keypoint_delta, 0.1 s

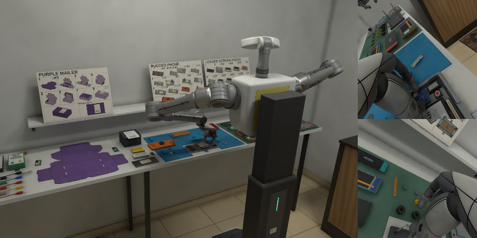R 659 743 2118, 0 100 0, -22 0 98, 17, tips 16 28 122, 18 74 123, 7 47 81, -10 43 72. L 222 872 1875, 0 100 0, -89 0 -45, 10, tips 17 -33 123, 18 -69 124, 7 -48 70, -11 -46 62. Base. Camera 896, 1 35 93, 100 -2 0

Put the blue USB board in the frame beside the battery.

R500500500499500504501500495t500500500i500499500m500500500r500500500 L500501499509500504491500496t501493498i501506498m500500500r500500500 B500500500
